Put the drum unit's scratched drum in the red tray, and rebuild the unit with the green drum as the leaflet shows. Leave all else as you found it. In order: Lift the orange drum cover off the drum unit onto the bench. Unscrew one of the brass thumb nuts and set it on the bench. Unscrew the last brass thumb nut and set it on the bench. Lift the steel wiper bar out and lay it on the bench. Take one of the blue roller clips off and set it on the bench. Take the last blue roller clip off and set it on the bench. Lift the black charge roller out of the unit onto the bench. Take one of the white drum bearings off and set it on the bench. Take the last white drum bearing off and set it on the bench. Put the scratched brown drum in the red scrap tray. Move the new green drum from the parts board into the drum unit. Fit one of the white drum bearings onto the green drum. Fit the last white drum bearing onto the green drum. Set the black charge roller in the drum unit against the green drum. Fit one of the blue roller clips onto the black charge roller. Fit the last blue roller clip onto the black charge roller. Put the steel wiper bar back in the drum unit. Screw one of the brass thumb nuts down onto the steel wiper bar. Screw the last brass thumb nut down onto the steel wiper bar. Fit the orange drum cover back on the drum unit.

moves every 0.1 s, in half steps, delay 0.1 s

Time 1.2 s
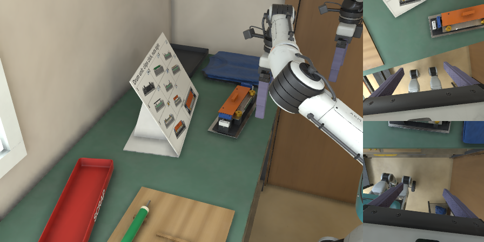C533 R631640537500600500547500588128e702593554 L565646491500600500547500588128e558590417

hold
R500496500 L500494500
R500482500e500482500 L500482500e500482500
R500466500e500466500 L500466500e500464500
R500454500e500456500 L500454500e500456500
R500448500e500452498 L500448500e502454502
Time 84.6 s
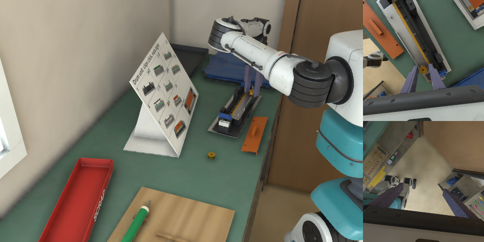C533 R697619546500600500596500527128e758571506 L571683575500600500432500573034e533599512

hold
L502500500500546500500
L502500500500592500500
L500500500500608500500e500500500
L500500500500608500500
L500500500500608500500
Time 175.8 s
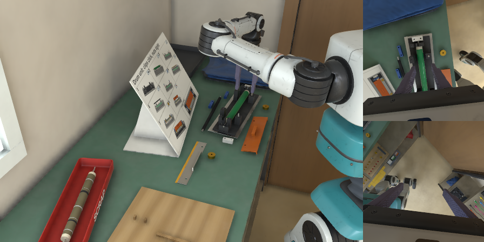C533 R697619546500600500596500527128e758571506 L562676568500600501591501459050e522599504

L463502394498496500500e440496416
L463502394496494499500
L463500394
L463500394498496500500
L463502394498496500500
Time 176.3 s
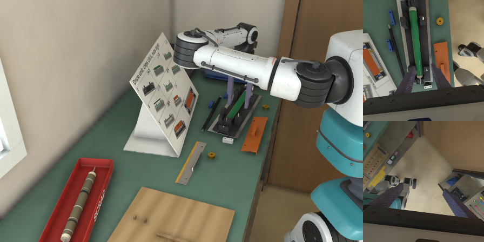C533 R697619546500600500596500527128e758571506 L553676542500600501593500463050e506598480

L463512398498496500500
L467524408
L474544433498498500500
L486556462
L494550483
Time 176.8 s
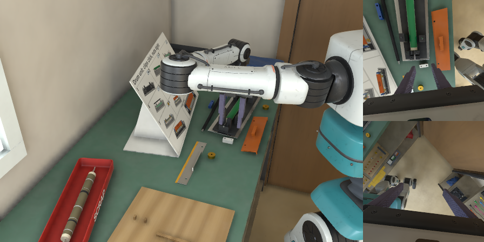C533 R697619546500600500596500527128e758571506 L543681515500600501594500466050e499603454

L497532496
L500516500
L500504500
hold
hold
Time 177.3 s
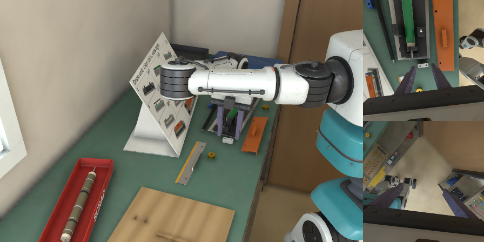C533 R697619546500600500596500527128e758571506 L542689512500600500594500466050e499605453

hold
L500508500
L500518500498498500500e499500510
L500526500e500498512
L500528502
L500522500
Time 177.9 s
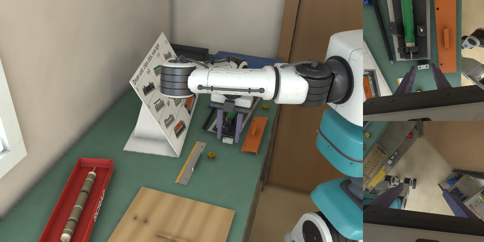C533 R697619546500600500596500527128e758571506 L542693513500600499594500467050e499605455

L500514500
hold
hold
L500500500500500500460
L500500500500500500460
L500500500500500500460
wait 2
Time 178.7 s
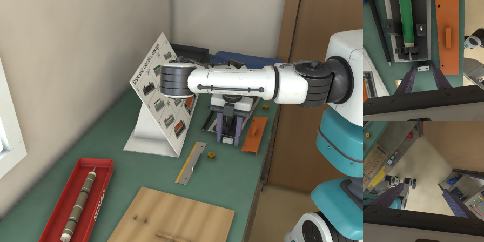C533 R697619546500600500596500527128e758571506 L542696513500600499594500467050e499606456

L500500500500500500465
hold
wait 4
L500486500
L500468500
L500442502500502500500
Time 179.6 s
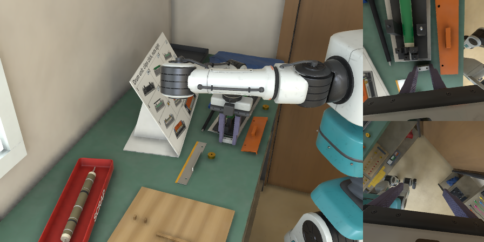C533 R697619546500600500596500527128e758571506 L542695513500600499594500467035e499606455

L499422506500506500500
L495422521500508500500
L491440538500510500500
L487474552500510500500
L488504556500510500500
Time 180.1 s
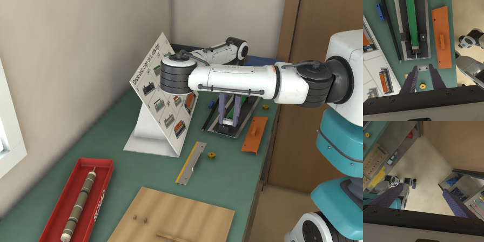C533 R698619546500600500596500527128e758571506 L541677517500600500592500461035e499602455

L491526538e504498532
L496536515
L499532504502500500500
L500522500
hold
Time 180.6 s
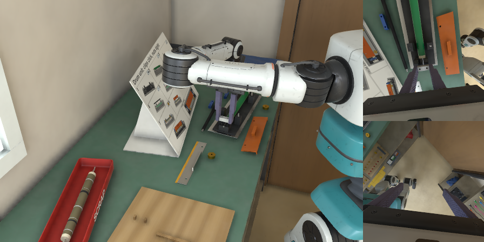C533 R697619546500600500596500527128e758571506 L539682525500600500590500457035e500602463

L500504500
hold
hold
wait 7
L500502498
L500506498
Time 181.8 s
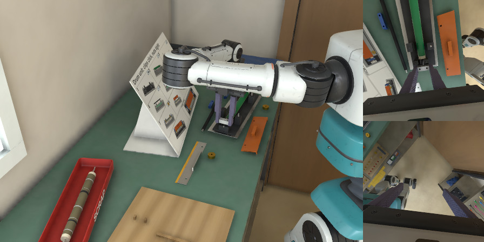C533 R697619546500600500596500527128e758571506 L539684525500600500590500457035e500602463

L500510500
L500510500
L500510500
hold
hold
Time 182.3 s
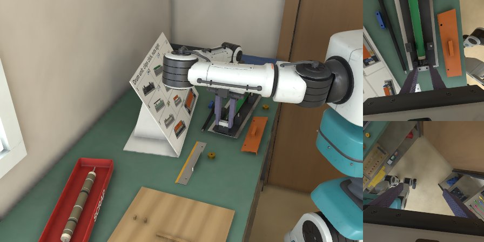C533 R697619546500600500596500527128e758571506 L539686525500600500590500457035e500603463

L500508500
L500514500
L500520500
L500524500
L500524500
hold
